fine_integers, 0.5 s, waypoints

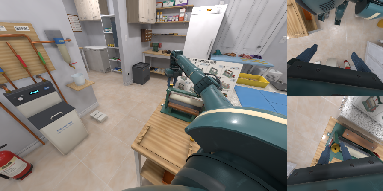R 471 -620 200, 0 0 -100, -47 -88 0, 34. L 260 124 447, 0 0 -100, 0 100 0, 110. Base. Head -39 34. Camera 98 -55 542, 64 -51 -57, -62 -78 0
47089,-62036,20034,-30458,7629,9,3379,26025,12413,44726,-3,31413,-15,11000,0,0,0,-6740,6015

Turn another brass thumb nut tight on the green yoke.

47077,-62056,20066,-29899,-9629,21,3379,26020,12414,44727,-2,31413,-15,11000,4,0,-1,-6737,6015
